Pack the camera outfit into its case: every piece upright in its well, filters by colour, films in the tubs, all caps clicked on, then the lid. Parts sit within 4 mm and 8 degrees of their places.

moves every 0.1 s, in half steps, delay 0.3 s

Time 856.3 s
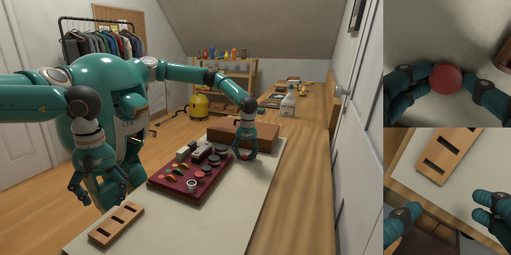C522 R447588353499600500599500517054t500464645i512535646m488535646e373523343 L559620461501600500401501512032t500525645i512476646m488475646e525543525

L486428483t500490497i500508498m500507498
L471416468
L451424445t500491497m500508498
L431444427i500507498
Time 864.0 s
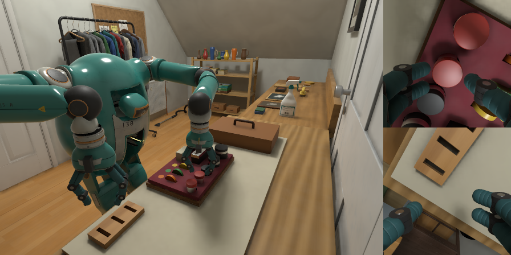C522 R446587353499600500599500517054t500464645i512535646m488535646e372523343 L507603409500600500401500512032t500525646i512477647m488475646e514537483

Lt500498499i500503499m500501500
Lt500493498i500506498m500505499
Lt500499500i500501500m500502500
hold
Lt500503501
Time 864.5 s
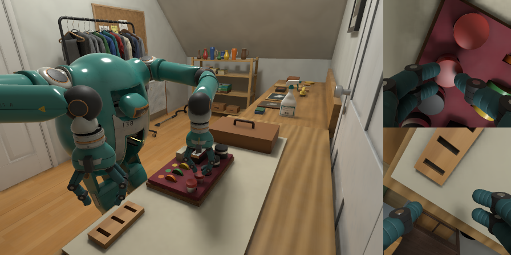C522 R447587353499600500599500517054t500464645i512535646m488535646e372523343 L507603409500600500401501512015t500516645i512485647m488483646e514537483

L500502500
L501504502i500499500
L501508502
L500510500
L500510500
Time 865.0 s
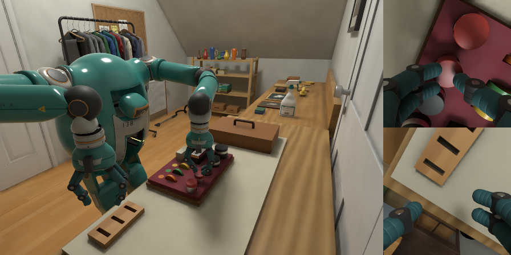C522 R446587353499600500599500517054t500464645i512535646m488535646e372523343 L507603409500600500401501512013t500515645i512486647m488485646e514537483

L500514500
L500520500
L500524500
Lt500500501m500500501
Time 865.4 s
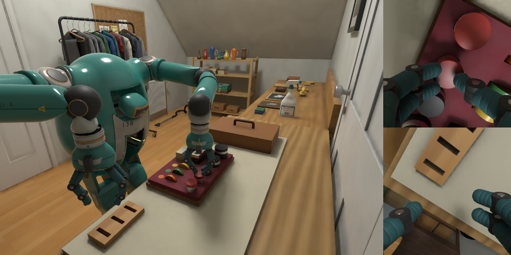C522 R446587353500600500599500517054t500464645i512535646m488535646e372523343 L507604409501600499401501512013t500516645i512486646m488485646e514538483

Lt500499500i500501500m500501500
Lt500495498i500504499m500504499
Lt500491497i500507498m500506498
L498520501t500491497m500506498
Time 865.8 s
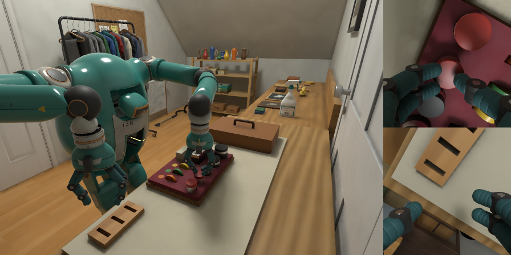C522 R446588354499600500599501517054t500464645i512535646m488535646e372523343 L507604409501600499401501512013t500516645i512486646m488485646e514538483

L498506501t500499499i500499500m500499500
L499492503t500513502i500487502m500488502
L499490503t500521503i500479503m500480503
Lt500519503i500481502m500483502
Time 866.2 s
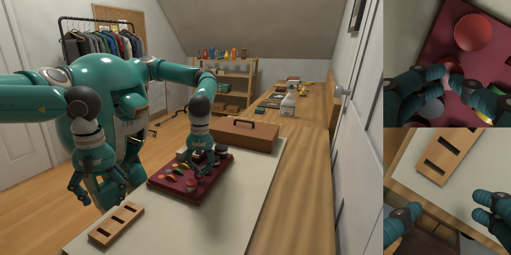C522 R446588353499600501599501517054t500464645i512535646m488535646e372524343 L507605409501600499401501512001t500509642i512491644m488490644e514538483

Li500489501
hold
hold
L499502498
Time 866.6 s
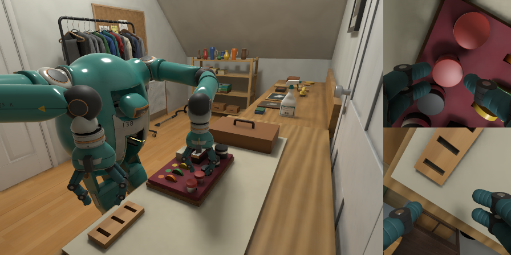C522 R446587353500600500599500517054t500464645i512535646m488535646e372523343 L507604409501600500401501512039t500529645i512473647m488473647e514537483

L497510499
L498520501
L500522500
L500516500
L500508500
